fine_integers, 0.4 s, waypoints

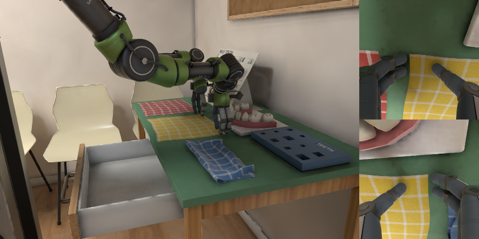R 620 36 802, 1 -1 -100, 1 -100 1, 40, tips 0 -29 145, 12 28 146, -12 28 146. L 630 280 802, 0 1 -100, 1 -100 -1, 40, tips 0 29 145, 12 -28 147, -12 -28 147. Base. Camera 208 -864 1147, 26 92 -30, 96 -28 -4
62001,3577,80228,31293,112,140,3966,0,-2913,14519,1152,2776,14639,-1151,2750,14639,63027,28039,80176,-31320,-135,51,3966,0,2894,14540,1152,-2783,14669,-1151,-2783,14671,0,0,0

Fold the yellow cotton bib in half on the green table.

62000,3560,79451,31265,110,-105,4009,0,-2913,14569,1151,2838,14645,-1151,2808,14685,63023,28114,79441,-31359,-140,-88,3979,0,2920,14545,1151,-2775,14701,-1151,-2775,14703,22,-4,0
